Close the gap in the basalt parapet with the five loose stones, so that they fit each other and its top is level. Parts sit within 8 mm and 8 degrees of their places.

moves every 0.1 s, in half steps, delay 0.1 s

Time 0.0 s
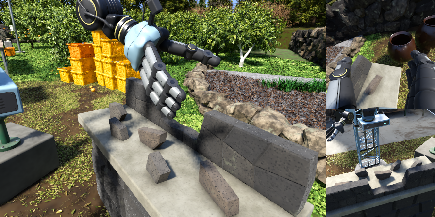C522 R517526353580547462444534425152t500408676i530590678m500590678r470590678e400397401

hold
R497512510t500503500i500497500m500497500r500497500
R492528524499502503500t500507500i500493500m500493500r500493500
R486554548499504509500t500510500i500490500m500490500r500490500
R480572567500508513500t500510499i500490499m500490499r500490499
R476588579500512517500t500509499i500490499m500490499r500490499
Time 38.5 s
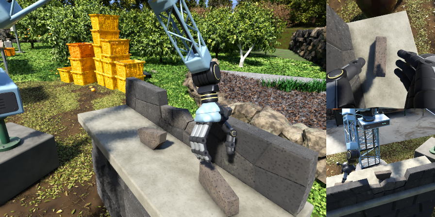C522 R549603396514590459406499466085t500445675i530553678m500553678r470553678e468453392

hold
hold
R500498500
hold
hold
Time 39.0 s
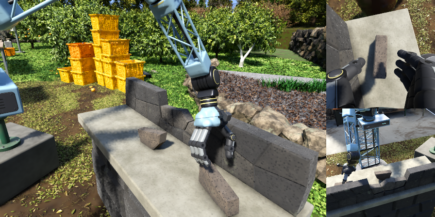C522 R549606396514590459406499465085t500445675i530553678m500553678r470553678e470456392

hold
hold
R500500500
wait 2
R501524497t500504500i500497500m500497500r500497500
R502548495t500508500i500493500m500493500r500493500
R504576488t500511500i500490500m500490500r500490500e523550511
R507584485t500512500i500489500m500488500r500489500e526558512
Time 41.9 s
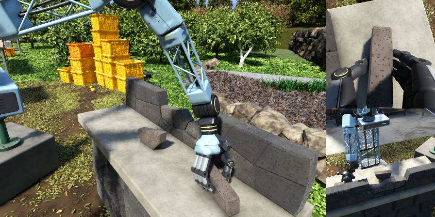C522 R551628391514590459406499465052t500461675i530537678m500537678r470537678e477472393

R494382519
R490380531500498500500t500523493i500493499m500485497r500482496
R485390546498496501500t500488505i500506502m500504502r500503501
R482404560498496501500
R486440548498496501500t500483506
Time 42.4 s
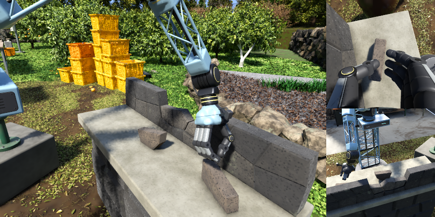C522 R550604396516590460407500464014t500486669i530523676m500523675r470523675e468452392

R493478522r500503501
hold
hold
hold
R505518496500504500500t500499500i500501500m500501500
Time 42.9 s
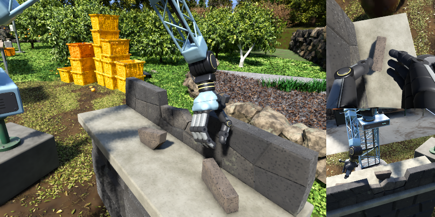C522 R548593403516590459407500462039t500468676i530530678m500530678r470531678e465447394

R512538491501508502500t500495500i500504500m500505500r500504500
R516552490501512502500t500492500i500508500m500508500r500508500
R516550492503514501500t500489500i500510500m500510500r500510500
R512542493502512499500t500488500i500511500m500511500r500511500
R509532495502508499500t500488500i500512500m500511500r500511500
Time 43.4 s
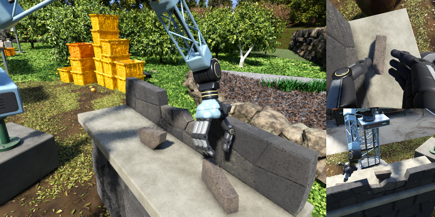C522 R550602402512590459405499469053t500461676i530537678m500537678r470537678e470456394

R505516496t500488500i500512500m500512500r500512500
Rt500490500i500510500m500510500r500510500
hold
hold
hold
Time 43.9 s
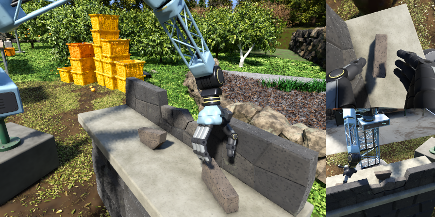C522 R551606401511590459404499473083t500446676i530552678m500552678r470552678e472459394

R500500500
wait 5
R502522495t500503500i500496500m500496500r500496500
R505546490498502501500t500507500i500493500m500493500r500493500
R505574483t500510500i500490500m500490500r500490500
R506584483t500512500i500489500m500489500r500489500
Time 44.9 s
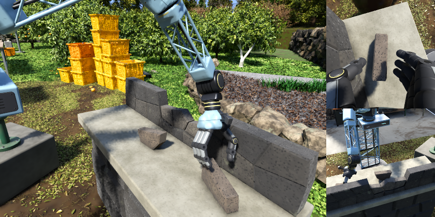C522 R552612399510590458404499473077t500448676i530549678m500549678r470549678e473463394

R504584482t500512500i500488500m500488500r500488500
R505574483t500512500i500488500m500488500r500488500
R501558487t500501500i500499500m500499500r500499500
R503540490t500506498i500499499m500498499r500498499
R502522495t500516495i500493498m500494498r500494498
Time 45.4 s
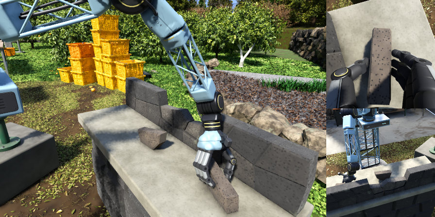C522 R553630395510590458404498473056t500459676i530538678m500538678r470538678e479477394

Rt500525492i500487497m500487497r500488497
Rt500523494r500488498
Rt500524494i500485498m500486498r500486498
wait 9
R500498500
R500492500
R500484500
R500476500
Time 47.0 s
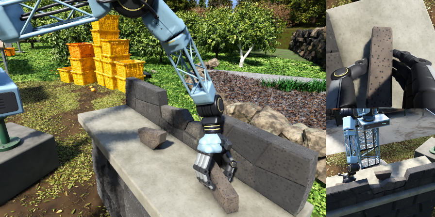C522 R553631395510590458404498473052t500461675i530537678m500537678r470537678e479479394

R502464499
R501456502
R501454502
R499460503
R500470500
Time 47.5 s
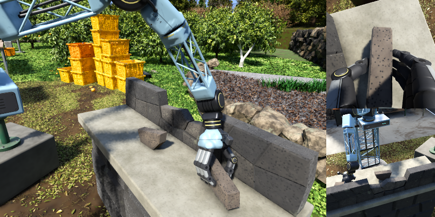C522 R553626395510590458404499473052t500461676i530537678m500537678r470537678e478474393

hold
R497482503
hold
hold
R499480503
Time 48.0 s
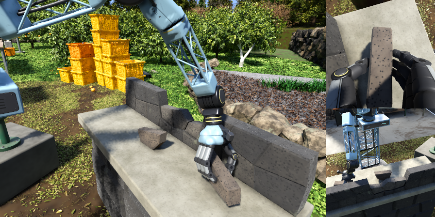C522 R553622395510590458404499473052t500461676i530537678m500537678r470537678e477471392

R501472502
R499456503
R496446506
R495434510e483458506
R495424517
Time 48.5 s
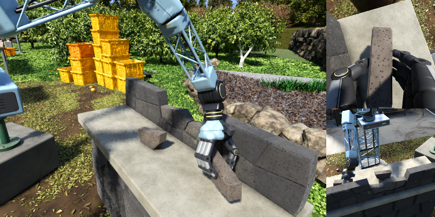C522 R553617395510590458404499473052t500461676i530537678m500537678r470537678e475467392

R491412527499498498500
R488404536497496499500
R481402552497496499500
R477406566498494501500
R474416580498494501500
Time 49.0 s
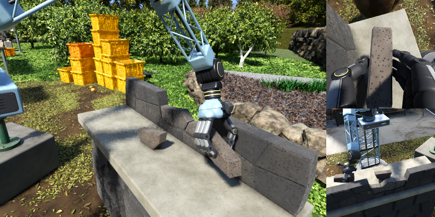C522 R551598402512590458404499471052t500461676i530537678m500537678r470537678e468454394

R472426591496492500500
R468438599496492500500
R466448604496492500500
R467456606497492499500
R465462607497492499500
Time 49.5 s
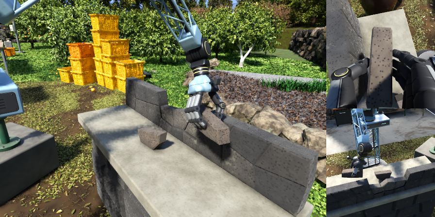C522 R544582424515589456406499465052t500461676i530537678m500537678r470537678e461444404

R465464609497490499500
R465462607496490500500
R467462608495490498500
R467464606495490498500
R465464607497490499500
